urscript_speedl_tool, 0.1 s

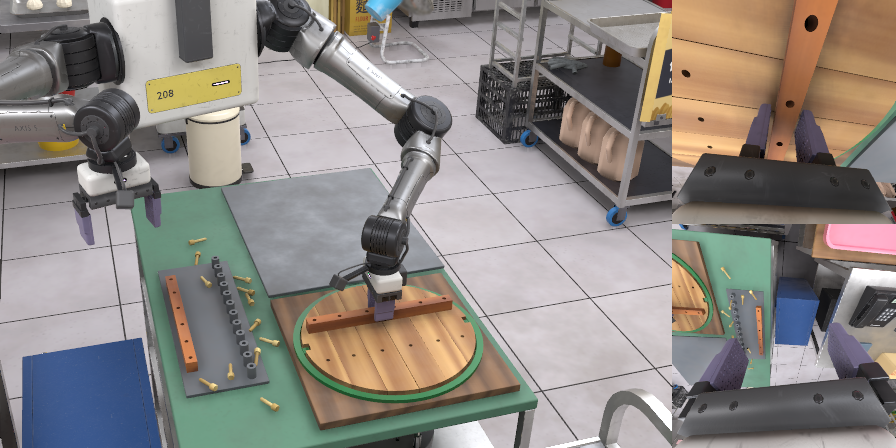R -319 701 1180, 0 100 0, -85 0 -52, 94. L 106 1079 1492, 0 100 0, -29 0 96, 31. Base. Camera 1982, 1 51 86, 100 -1 0

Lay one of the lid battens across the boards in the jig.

speedl(in_tool([0.000, 0.000, 0.000, 0.00, 0.00, 0.00]), a=5) # right
rq_move(0) # right
speedl(in_tool([0.000, 0.000, -0.021, 0.00, 0.00, 0.00]), a=5) # left
rq_move(157) # left
set_base([0.000, 0.000, 0.00])
